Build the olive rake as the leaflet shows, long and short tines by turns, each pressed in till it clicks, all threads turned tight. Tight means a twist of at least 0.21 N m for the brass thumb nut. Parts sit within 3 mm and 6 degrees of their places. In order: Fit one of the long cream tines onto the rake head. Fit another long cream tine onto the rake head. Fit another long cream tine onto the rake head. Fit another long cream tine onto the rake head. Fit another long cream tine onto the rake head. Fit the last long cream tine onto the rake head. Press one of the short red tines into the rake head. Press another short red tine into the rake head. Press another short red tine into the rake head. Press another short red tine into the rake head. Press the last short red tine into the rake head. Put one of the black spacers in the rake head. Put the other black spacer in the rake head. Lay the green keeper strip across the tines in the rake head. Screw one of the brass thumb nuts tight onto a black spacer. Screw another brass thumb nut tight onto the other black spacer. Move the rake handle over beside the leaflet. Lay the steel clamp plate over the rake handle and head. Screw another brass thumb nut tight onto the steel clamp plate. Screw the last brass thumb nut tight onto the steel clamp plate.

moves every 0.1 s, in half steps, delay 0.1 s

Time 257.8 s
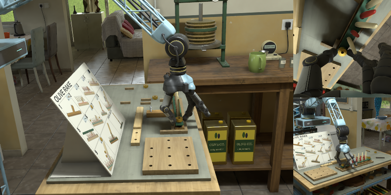C520 R523626529500600500584500554027t500473675i530614665m500524678r470611668e435483543

R499500498t500504498i500501500m500491497r500505496
R498500501500526500500t500506498i500492506m500487496r500494505
R500500503501580502500t500505498i500492506e509500544
R500498500501598502500t500504499i500492506r500492506
R500498497500602500500t500505499i500492505r500493505
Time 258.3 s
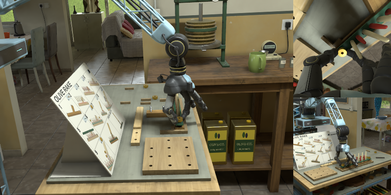C520 R523627529500600500585500552022t500477675i530615665m500522677r470616665e436483547

R499498498500600500500i500492505r500494504
R499498498500598500500i500492505r500493504
R500500497500598500500i500492505m500489497r500494504
R500500497500598500500i500493504m500490497r500495503
R499500498500596500500t500502499i500499500m500496499r500501500
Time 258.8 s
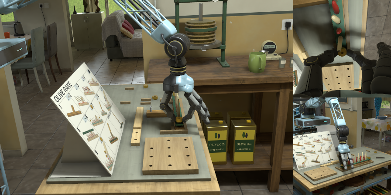C520 R523627529500600500592500462021t500476675i530604672m500521677r470606671e437485557

R499500498500596500500t500501500i500505497m500501500r500504498
R499500498500554500500t500500499
R500500500500476500500t500500499m500502500
R502500499499420498500t500499500
R502500499499402498500m500501500
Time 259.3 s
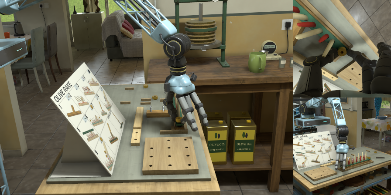C520 R523627528500600500575500434025t500475675i530607670m500523677r470609670e437485559

R500500500498402501500m500502500
R500500500498402501500m500501500
R500500500500402500500
R500498500500404500500i500505497r500505496
R500498500500404500500t500499501i500517487r500513489
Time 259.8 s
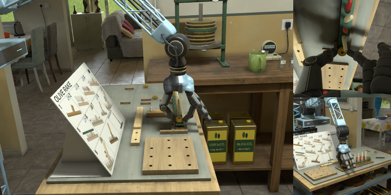C520 R523627529500600500598500521027t500474675i530608670m500524678r470609670e436483548

R498500501500404500500t500499500r500516487
R497500500500404500500t500502499i500510492m500496499r500514489
Rt500506498i500497503m500491497r500506495
R500500500500524500500t500507498i500492506m500488497r500497503
R500500500500580500500m500489497r500491507
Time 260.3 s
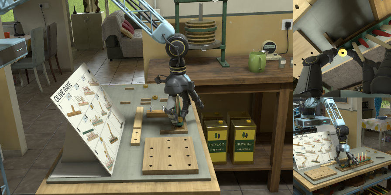C520 R523626529500600500563500577024t500476675i530621660m500523677r470621661e434483542

R499500498500598500500t500505499i500492506
R500500497501600502500i500492505m500490497r500492506e509504547
R500500497501598502500i500492505r500492505
R502500499500598500500i500492505r500493504
R499500498500598500500t500506498i500492505r500495503
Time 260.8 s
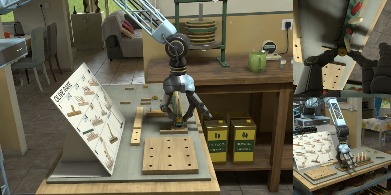C520 R523627529499600500600501498021t500477675i530608669m500521677r470608670e437484553

R499500498500598500500t500504499i500495503m500493498
R499500498500596500500t500501500i500501499m500498500r500502499
R499500498500590500500t500499500i500505497m500501500
R502500499500556500500
R503500500499520498500m500501500
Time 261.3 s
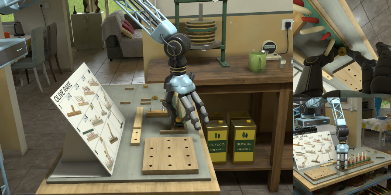C520 R523627528500600500563500423024t500475675i530606670m500522678r470607671e438486562

Rt500500499m500501500r500501499
R501500502500498500500
hold
hold
R500500500500492500500t500501500
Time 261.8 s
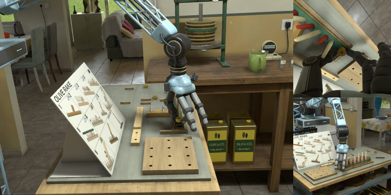C520 R523627529500600500561500421026t500474675i530607670m500523678r470608670e438486562

R500500500500460500500
R499500498500424500500
R499500498499406498500t500501500
R499500498499402498500
R500500500500402500500t500502500
